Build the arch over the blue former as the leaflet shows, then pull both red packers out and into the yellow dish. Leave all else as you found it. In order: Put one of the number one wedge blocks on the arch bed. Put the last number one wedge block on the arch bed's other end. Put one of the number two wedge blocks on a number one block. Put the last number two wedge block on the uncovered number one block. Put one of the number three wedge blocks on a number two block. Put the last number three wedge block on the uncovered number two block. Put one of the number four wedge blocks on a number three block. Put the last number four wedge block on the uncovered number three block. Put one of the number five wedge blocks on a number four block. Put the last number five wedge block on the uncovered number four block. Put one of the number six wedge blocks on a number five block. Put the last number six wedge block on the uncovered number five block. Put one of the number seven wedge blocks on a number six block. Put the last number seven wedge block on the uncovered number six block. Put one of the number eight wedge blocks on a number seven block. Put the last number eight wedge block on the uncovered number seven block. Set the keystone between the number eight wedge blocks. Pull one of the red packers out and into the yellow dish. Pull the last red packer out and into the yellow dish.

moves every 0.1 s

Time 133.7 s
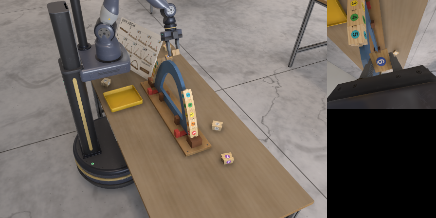C542 R515715601517589458587506549043e447602623

R462497488491508489500
R473510490494505493500
R485513492496503495500
R494510496498502498500
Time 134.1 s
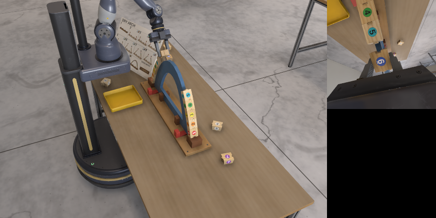C542 R504716597523582448591500542043e441600624

R498504499
hold
hold
R501505498
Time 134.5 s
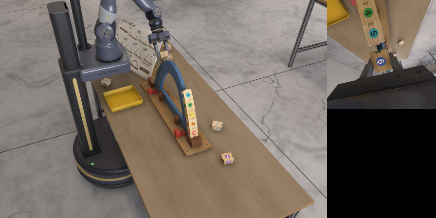C542 R503718596524581447591500541043e442601624

R501510497
R501511498500500501500
R500509500
R500507500
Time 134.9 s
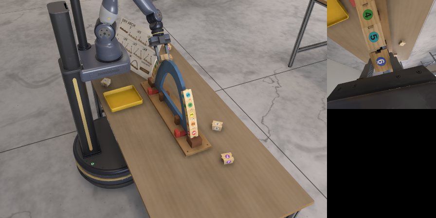C542 R503722596523582447591501540043e447602624

R499505501
R499503501
R499503501
hold
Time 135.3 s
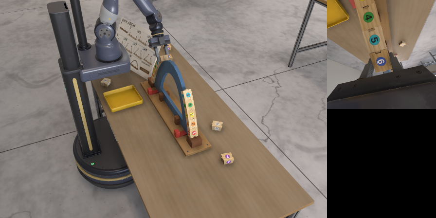C542 R503724596523582447591500540043e449603624

hold
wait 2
R500500500500500500523
hold
hold
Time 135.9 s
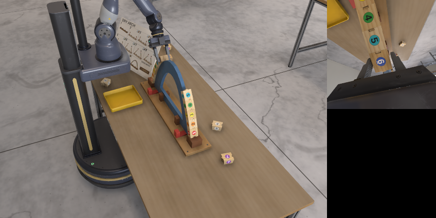C542 R503724596523582447591500540057e449603624

hold
hold
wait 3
R498489506
R497481515499498501500
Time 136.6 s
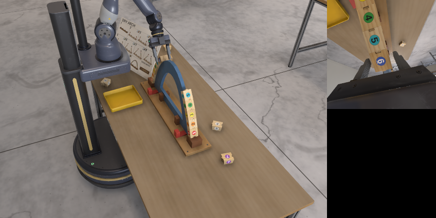C542 R503724596523582447592501540066e447602624

R501484530497490507500
R509493542495482513500
R517502552494476518500
R520510556494472521500
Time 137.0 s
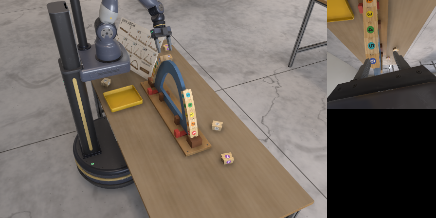C542 R506719614522582447578518560066e447602630

R521516558494470522500
R520519557495469522500
R518521554495469522500
R516521551496469522500
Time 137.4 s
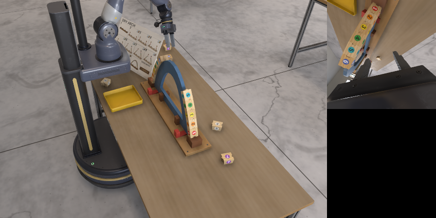C542 R515726638518584449535543583066e461609643

R515523549496469522500
R513524548496469521500
R510525546496468521500
R508525545496467520500
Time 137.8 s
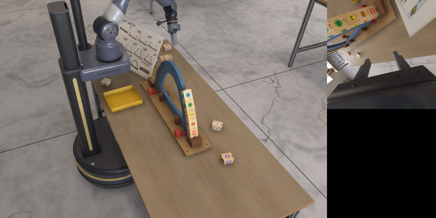C542 R520735657514586451486551585066e471620657

R507526544496467519500
R504527543496468519500
R501529543495468518500
R498531543495467518500
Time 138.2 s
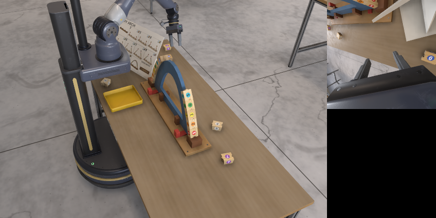C542 R523748679512586451430542557066e476633670

R494534542496467518500
R491536542496467518500
R487538541495468517500
R484538539495469517500
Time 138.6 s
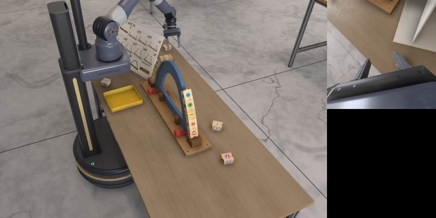C542 R520764698513586451403522512066e477650684

R484535533497474515500
R485532527498478512500
R488526518499484509500
R491521512499490506500
